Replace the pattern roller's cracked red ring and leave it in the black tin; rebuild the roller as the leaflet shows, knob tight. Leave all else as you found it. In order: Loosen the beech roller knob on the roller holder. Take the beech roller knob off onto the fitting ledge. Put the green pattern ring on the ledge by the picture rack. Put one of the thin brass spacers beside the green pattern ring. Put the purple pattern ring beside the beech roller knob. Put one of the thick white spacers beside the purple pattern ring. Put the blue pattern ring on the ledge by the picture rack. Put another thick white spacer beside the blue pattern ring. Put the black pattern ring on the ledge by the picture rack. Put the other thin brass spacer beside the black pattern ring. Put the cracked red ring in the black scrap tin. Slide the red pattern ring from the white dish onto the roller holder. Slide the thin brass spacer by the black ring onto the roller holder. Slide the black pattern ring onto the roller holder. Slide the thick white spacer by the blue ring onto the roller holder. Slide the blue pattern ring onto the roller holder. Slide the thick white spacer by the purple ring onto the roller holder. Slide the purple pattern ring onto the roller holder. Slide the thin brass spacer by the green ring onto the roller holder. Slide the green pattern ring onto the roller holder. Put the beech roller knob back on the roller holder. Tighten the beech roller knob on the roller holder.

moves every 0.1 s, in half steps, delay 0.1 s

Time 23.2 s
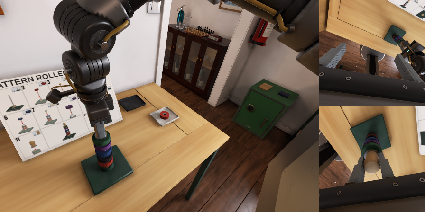C538 R470591332500600500435500576030e516485353 L423517298500600500565500576110e444446237

R501498498500378500500e501502503
R501498498498378499500
R501498498498376499500
R501498498498378499500
R501498498500388500500
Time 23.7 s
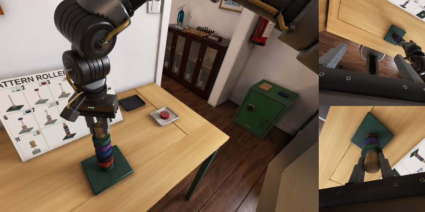C538 R470591332500600500400500493030e516484352 L423517298500600500565500576110e444446237

R501498498500402500500
R501498498500438500500
R501500498500474500500
hold
hold
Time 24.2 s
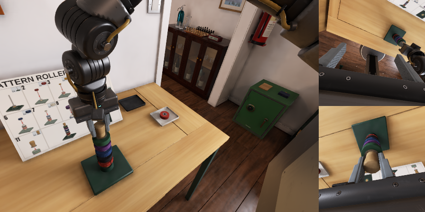C538 R470591332500600500420500440030e515480349 L423517298500600500565500576110e444446237

R501500498500504500512
R501500498500514500500
R501500498500544500500
R500500500500576500500
R500500500500602500500
R499498502500614500500
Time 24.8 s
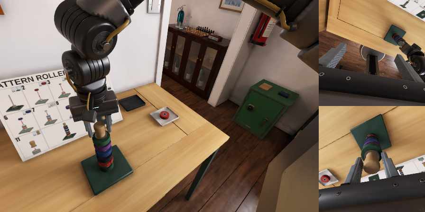C538 R470591331500600500404500472042e515483351 L423517298500600500565500576110e444446237

R499500502500620500500
R500500500500622500500
R502500501500622500500
R500498500502622501500
R500500500501624498500
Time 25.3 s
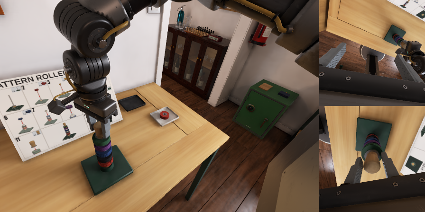C538 R470591332500600500426500567042e517490356 L423517298500600500565500576110e444446237

R500500500500622500500e501524509
R500500500500622500500
R501500498500620500500
R501500498500622500500
R500500500500622500500
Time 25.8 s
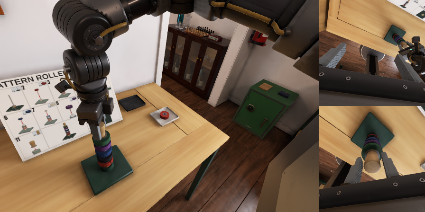C538 R470590332500600500511500599042e518495359 L423517298500600500565500576110e444446237

R500500500501622498500e497504497
R500500500501620498500
R500500500500622500500e497490495
R501500498500622500500
R503500499500622500500e499494497
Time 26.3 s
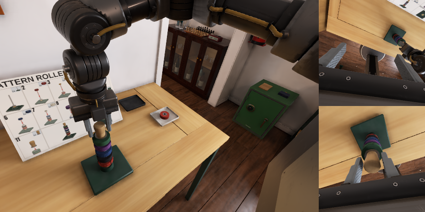C538 R469591332500600500595500531042e518497360 L423517298500600500565500576110e445446237

R502500501500622500500e499496497
R500500500500622500500
R500500500500622500500e500500500
R500500500501622498500e497500497
R500498500501622498500e499492497
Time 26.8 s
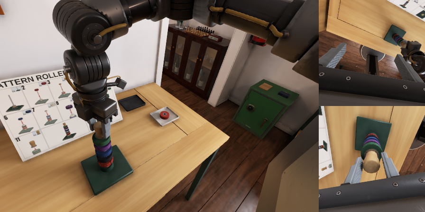C538 R470591332500600500581500442042e518498360 L423517298500600500565500576110e445446237

R501500498500622500500
R500500500500620500500e499496497
R502500501500612500500
R500498500500596500460e501504503
R503500499500558500460
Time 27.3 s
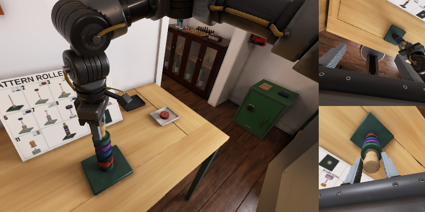C538 R469591332500600500493500400042e518497359 L423517298500600500565500576110e444446237

R500500500500514500460
R500500500500462500500
R498500499500424500469e498478493
R499500497500398500500
R499500497500386500500
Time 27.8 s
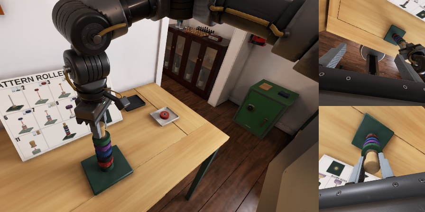C538 R470591332500600500493500400030e518497359 L423517298500600500565500576110e444446237

R499500497498378499500
R499500497498378499500e496472488
R499500497500376500500
R499500497500380500500
R499500497500378500500e495472484
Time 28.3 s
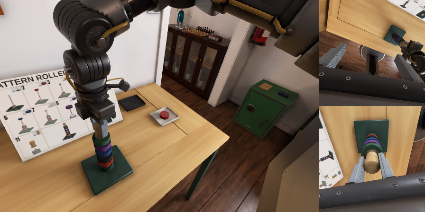C538 R470590332500600500586500449030e517489356 L423517298500600500565500576110e444446237

R501500496500378500500
R501500496500376500500
R501500496500378500500e497488490
R501500496500376500500e497494495
R501500496500378500500e500500500
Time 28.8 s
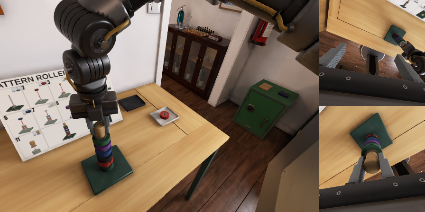C538 R469590332500600500587500549030e516485353 L423518298500600500565500576110e444446237

R501500496500380500500
R501500496500378500500e500502500
R501500496500378500500e501506504
R503500499500378500500e501502503
R503500499500378500500e500500500
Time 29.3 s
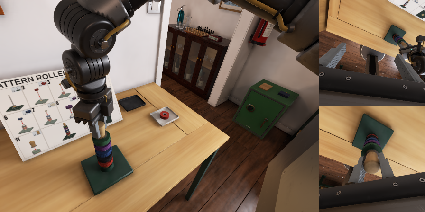C538 R469590332500600500501500600030e516484353 L423517298500600500565500576110e444446237

R503500499500378500500e500500500
R503500499500376500500e501502503
R503500499500378500500e500500500
R503500499500378500500e501504503
R502500501500380500500
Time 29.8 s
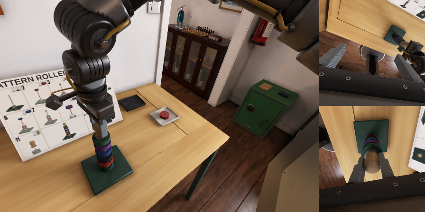C538 R469590332500600500420500560030e516484353 L423518298500600500565500576110e444446237

R502498501500378500500e501502503
R500500500500378500500
R500498500500386500500
R500500500500402500500
R500500500500440500500
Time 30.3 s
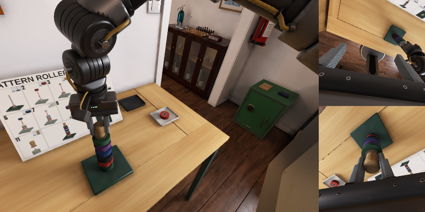C538 R470590332500600500407500463030e516483352 L423517298500600500565500576110e444446237

R500500500500474500500
hold
hold
hold
R500500500500504500512
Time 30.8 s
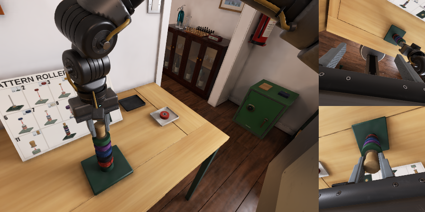C538 R470590332500600500420500440030e515482350 L423517298500600500565500576110e444446237

R500500500500512500500
R500500500500538500500
R500500500500568500500
R500500500500596500500
R500500500500612500500
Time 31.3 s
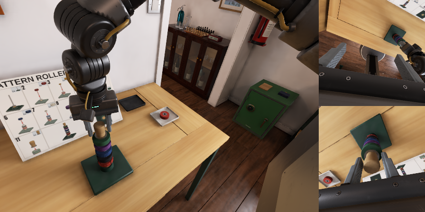C538 R470590332500600500405500468042e516483352 L423517298500600500565500576110e444446237

R500498500500620500500
R500500500500620500500
R500500500500622500500
R500500500501622498500
R500500500501622498500
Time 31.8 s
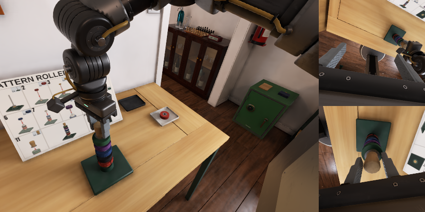C538 R470590332500600500430500572042e518491357 L423517298500600500565500576110e444446237

R501500498500622500500
R503500499502622501500
R502500501502622501500e502520507
R500500500500622500500e498508499
R500500500500624500500e500500500
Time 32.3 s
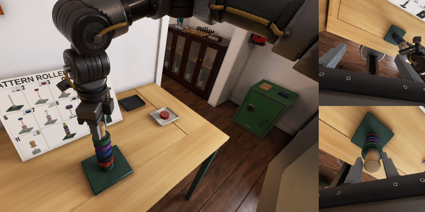C538 R470590332500600500527500596042e518497359 L423517298500600500565500576110e444446237

R500500500500624500500
R500500500500622500500e500500500
R500500500500622500500e499496497
R501500498501622498500e497490495
R501500498501620498500
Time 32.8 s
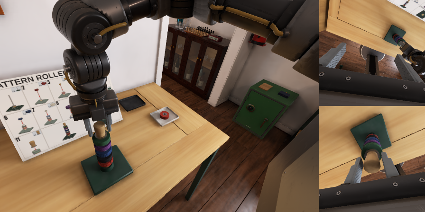C538 R470590332500600500594500535042e518497359 L423517298500600500565500576110e444446237

R500500500500620500500e500498500
R500500500500608500500
R500498500500590500460e500500500
R502500501500550500460
R500500500500510500460
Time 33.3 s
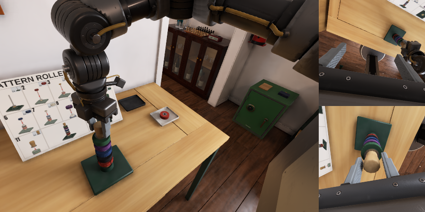C538 R470590332500600500585500447032e518498359 L423518298500600500565500576110e444446237

R501500498500462500469
R501500498500426500500
R501500498500398500500
R501500498500384500500e499470491
R500500500500378500500
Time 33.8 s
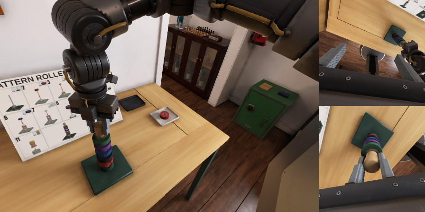C538 R470590332500600500600500507030e518494358 L423517298500600500565500576110e444446237

R500500500500380500500
R500500500500380500500
R500500500500378500500
R500498500500378500500e495470484
R501498498500378500500
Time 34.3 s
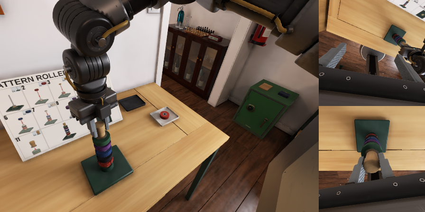C538 R470590332500600500554500584030e517489356 L423517298500600500565500576110e444446237

R501498498500378500500
R501496498500378500500e499486491
R501496498500378500500
R501496498500378500500e500500500
R499494497500378500500
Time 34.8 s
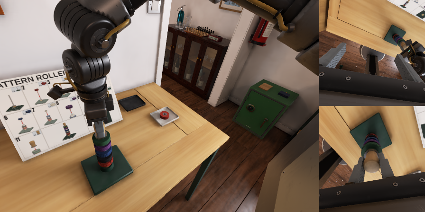C538 R470590332500600500446500584030e516484352 L423518298500600500565500576110e445446237

R501494498498378499500e501500503
R501494498500388500500
R501498498500404500500e503506505
R501500498500440500500
hold
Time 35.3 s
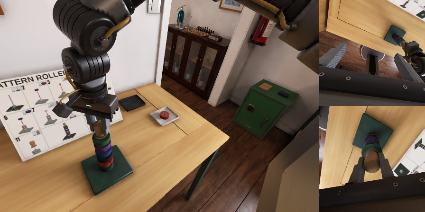C538 R470589332500600501402500517030e516483352 L423517298500600500565500576110e444446237

R501500498498496499500
hold
hold
R501486498
R501472498
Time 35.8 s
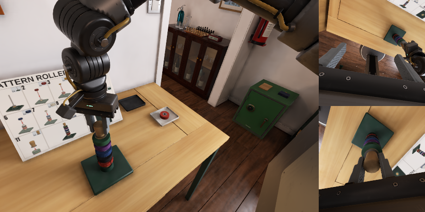C538 R470589332500600500401500513030e516483353 L423518298500600500565500576110e445446237

R506456496500502500500
R515454492500506500500
R533474484500516500500
R549506472500524500500
R567540466500536500500
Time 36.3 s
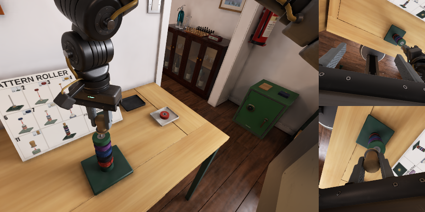C538 R474582329500600500402500519030e520478354 L423517298500600500565500576110e445446237

R575562460500542500500
R572582461499546497500
R564594467499548497500
R552602471500548500500
R547606474500546500500
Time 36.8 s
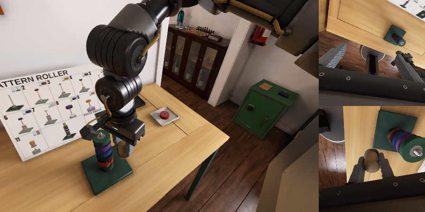C538 R490600320501600500416501554030e519491359 L423517298500600500565500576110e445446237

R544608475500546500500e484598497
R541608478500546500500
R539602479501544503500e503612499
R534592480500538500500e515612505
R528568486500528500500
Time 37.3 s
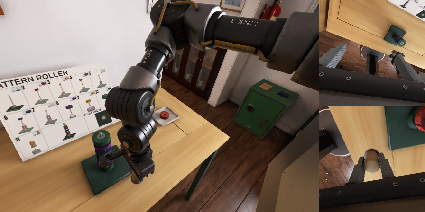C538 R501628314501600500445501583030e518521359 L423517298500600500565500576110e444446237

R517542493500518500500
R508520496
hold
hold
hold
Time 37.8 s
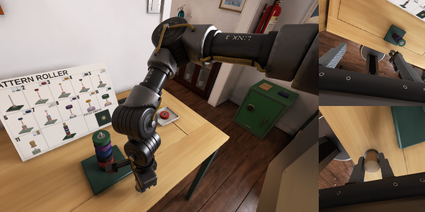C538 R503634313501600500452501588030e519528359 L423517298500600500565500576110e444446237

hold
R502508501
R502516501
R502522501502502501500
R500520500
R500516500
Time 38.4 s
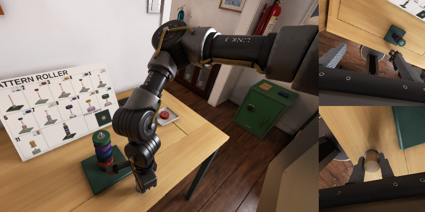C538 R503637313500600500452500588030e519531359 L423517298500600500565500576110e444446237

R500510500
hold
hold
R500500500500500500510
R500500500500500500508
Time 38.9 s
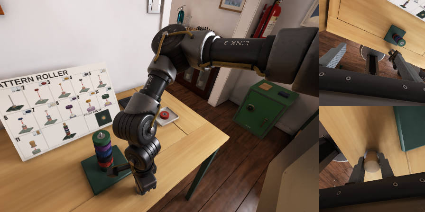C538 R503639313500600500452500588030e519532358 L423517298500600500565500576110e444446237

hold
hold
R500498500500500500531
R500488500
R500472500
